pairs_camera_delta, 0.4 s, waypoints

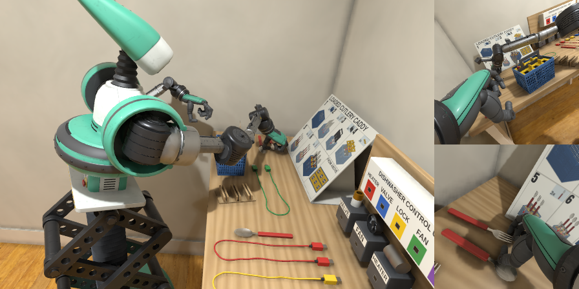R 253 28 1339, -9 77 63, 99 3 10, 18, tips 17 24 106, 17 70 108, 6 44 75, -10 40 66, -21 39 60. L -64 -95 1268, 23 97 3, -94 21 27, 19, tips 16 -23 107, 17 -71 108, 6 -43 74, -10 -41 66, -21 -40 59. Base. Camera 583, 7 -90 -43

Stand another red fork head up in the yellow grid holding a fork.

R: position x=+0 y=+3 z=+2 rotation rx=+0.0 ry=+0.0 rz=+0.0 grip=+1 thumb thumb_x=+0 thumb_y=+0 thumb_z=+0 index index_x=+0 index_y=+0 index_z=+0 middle middle_x=+0 middle_y=+0 middle_z=-1 ring ring_x=+0 ring_y=+0 ring_z=+0 little little_x=+0 little_y=-1 little_z=+0 | L: position x=+0 y=+0 z=+0 grip=+1 thumb thumb_x=+0 thumb_y=+0 thumb_z=+0 index index_x=+0 index_y=+0 index_z=+0 middle middle_x=+0 middle_y=+0 middle_z=+0 ring ring_x=+0 ring_y=+0 ring_z=+0 little little_x=+0 little_y=+0 little_z=+0 | base forward=+0 left=+0 turn_left=+0.0
